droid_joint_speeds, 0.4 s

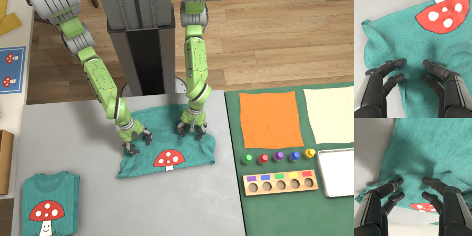R joints -24 -33 26 99 160 83 54, 368 -52 26, 31 21 -93, -57 82 0, 39, tips 18 -27 147, 18 28 146, -18 27 147, -18 -28 147. L joints -3 -41 23 108 29 -84 99, 337 166 25, 32 -10 -94, -29 -96 0, 39, tips 18 28 147, 18 -27 147, -18 -28 146, -18 27 146. Torso joints 800. Base. Camera 651 72 1179, -32 3 -95, 10 100 0

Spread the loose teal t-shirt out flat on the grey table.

[0.00, 0.00, 0.00, 0.00, 0.00, 0.00, 0.00, 0.80, 0.000, 0.017, 0.000, 0.000, -0.012, 0.000, 0.000, -0.016, 0.000, 0.000, 0.016, 0.000, 0.00, 0.00, 0.00, 0.00, 0.00, 0.00, 0.00, 0.82, 0.000, -0.018, 0.000, 0.000, 0.016, 0.000, 0.000, 0.012, 0.000, 0.000, -0.013, 0.000, 0.000, 0.000, 0.000, 0.000]
